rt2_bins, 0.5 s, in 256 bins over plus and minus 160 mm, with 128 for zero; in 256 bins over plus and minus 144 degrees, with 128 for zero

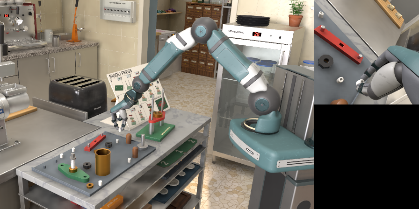R 532 -369 73, -8 6 -99, 77 -63 -10, 2, tips 15 34 124, 16 57 126, 6 44 65. Base. Camera 754 991 670, -26 -91 -33, -96 26 6

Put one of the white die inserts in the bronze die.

0 107 119 211 128 128 126 255 128 128 128 128 128 128 128 128 128 128 128 128
